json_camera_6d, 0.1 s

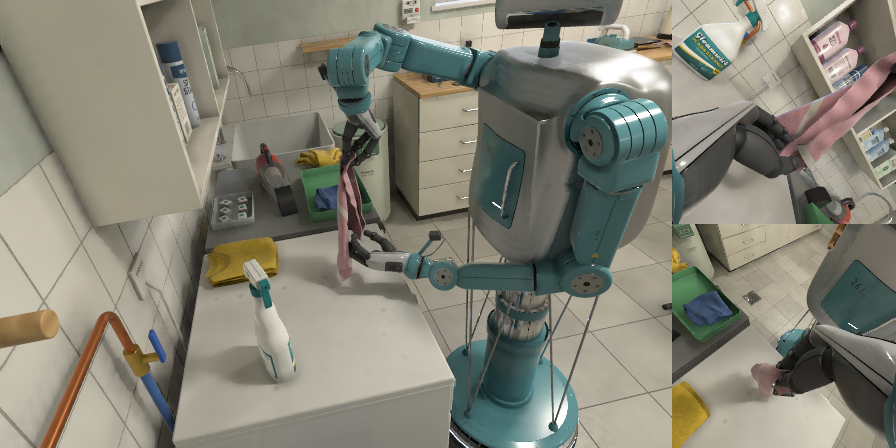R 27 -148 914, -41 72 56, 85 9 51, 0, tips 8 42 123, 21 42 123, 5 52 128. L 64 33 1026, -50 -56 66, 86 -34 37, 22, tips 15 -28 125, 21 -65 125, 4 -65 125. Base. Camera 1555, -10 -84 -53
{"right": {"position": [0.027, -0.148, 0.914], "rotation": [-0.318, -0.690, 0.650, 0.853, 0.092, 0.514], "gripper": 0.000, "thumb": [0.008, 0.042, 0.123], "index": [0.021, 0.042, 0.123], "middle": [0.005, 0.052, 0.128]}, "left": {"position": [0.064, 0.033, 1.026], "rotation": [-0.011, -0.754, -0.657, 0.864, -0.338, 0.374], "gripper": 0.022, "thumb": [0.015, -0.028, 0.125], "index": [0.021, -0.065, 0.125], "middle": [0.004, -0.065, 0.125]}, "base": [0.000, 0.000, 0.000]}

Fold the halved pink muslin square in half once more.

{"right": {"position": [0.027, -0.148, 0.914], "rotation": [-0.318, -0.690, 0.650, 0.853, 0.092, 0.514], "gripper": 0.000, "thumb": [0.019, 0.072, 0.108], "index": [0.018, 0.026, 0.113], "middle": [0.005, 0.035, 0.118]}, "left": {"position": [0.063, 0.029, 1.031], "rotation": [-0.012, -0.755, -0.656, 0.864, -0.338, 0.373], "gripper": 0.022, "thumb": [0.015, -0.028, 0.124], "index": [0.021, -0.065, 0.125], "middle": [0.004, -0.065, 0.125]}, "base": [0.000, 0.000, 0.000]}
